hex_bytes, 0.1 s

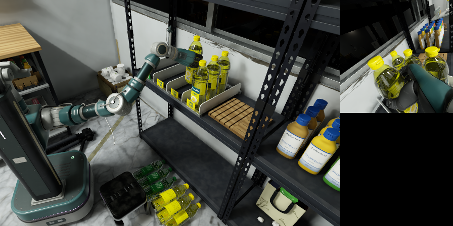R 136 484 1051, 45 47 76, 86 1 -51, 60, tips 16 9 125, 20 84 125, 4 84 125, -14 81 121, -28 82 109. Base. Camera 1360, 1 64 77, 100 -1 0

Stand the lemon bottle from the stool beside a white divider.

7FD84D8D880080080085C800800800800800800800800800800800800800800800800800800
